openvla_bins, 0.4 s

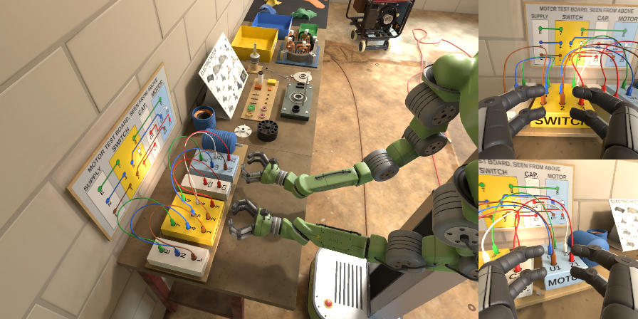R 21 15 1179, -88 -35 33, 48 -68 56, 36, tips 19 -26 131, 18 25 131, -18 25 131, -18 -25 131. L -34 201 1020, -97 -17 17, 24 -74 63, 36, tips 18 27 131, 18 -25 131, -18 -26 131, -18 25 131. Base. Camera 1042, -1 -65 -76

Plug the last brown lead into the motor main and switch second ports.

148 119 113 128 128 128 90 128 128 128 128 128 128 128 128 128 128 128 128 145 126 107 128 128 128 89 128 128 128 128 128 128 128 128 128 128 128 128 128 128 128
